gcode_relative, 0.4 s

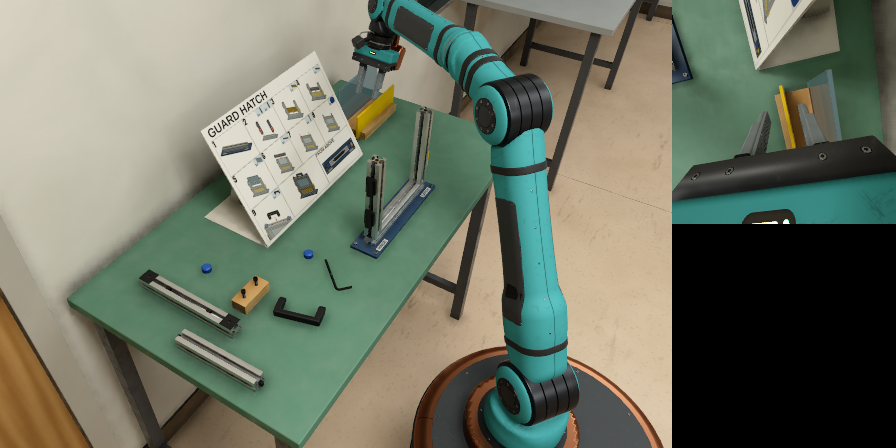R 755 -393 133, 3 33 -94, 100 3 4, 40. Camera 17 824 977, 41 -60 -68, -82 -57 0

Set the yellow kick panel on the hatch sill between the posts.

G91 G1 X0.1 Y0.7 Z-38.6
